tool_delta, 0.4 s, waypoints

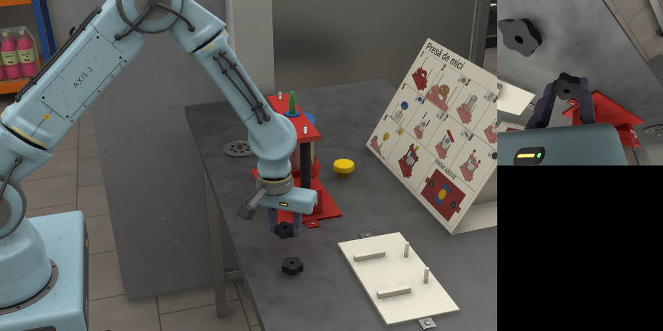R 17 695 1039, 0 100 1, -91 0 41, 36. Base. Camera 736, -3 47 88, 100 5 0

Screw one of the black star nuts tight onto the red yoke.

R478527410500500453490
